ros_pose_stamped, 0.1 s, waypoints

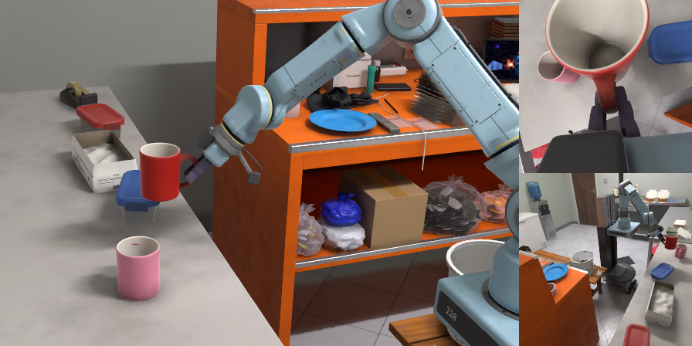R 566 -421 1026, 67 -15 -73, -21 -98 0, 14. Base. Camera 910 853 1601, -33 -86 -39, -94 34 5
pose: {position: {x: 0.5657, y: -0.4205, z: 1.0263}, orientation: {x: 0.925, y: -0.097, z: 0.366, w: 0.041}}
gripper: {position: 0.0136}
base: {forward: 0.0000, left: 0.0000, turn_left: 0.000}

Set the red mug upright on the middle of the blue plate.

pose: {position: {x: 0.5653, y: -0.4207, z: 1.0265}, orientation: {x: 0.925, y: -0.096, z: 0.366, w: 0.039}}
gripper: {position: 0.0000}
base: {forward: 0.0001, left: 0.0000, turn_left: -0.053}
